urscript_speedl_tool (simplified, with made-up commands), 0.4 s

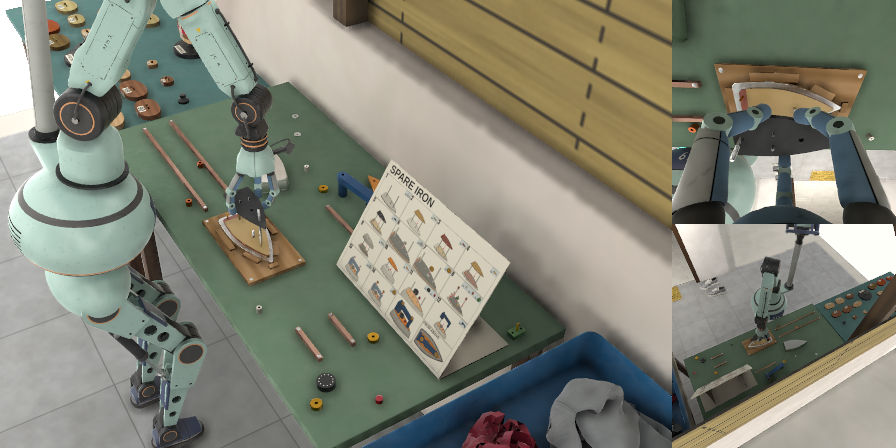R -185 1134 1485, -1 100 -3, 6 -3 -100, 58, tips 0 -25 147, 15 13 148, -56 34 147. Base. Camera 1246, 0 63 78, 100 0 0

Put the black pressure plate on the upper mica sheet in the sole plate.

speedl(in_tool([0.000, -0.003, 0.118, 0.00, 0.00, 0.00]), a=5)
rq_move(179)
set_thumb([0.000, 0.000, 0.000])
set_index([0.000, 0.000, 0.000])
set_middle([0.000, 0.000, 0.000])
set_base([0.000, 0.000, 0.000])
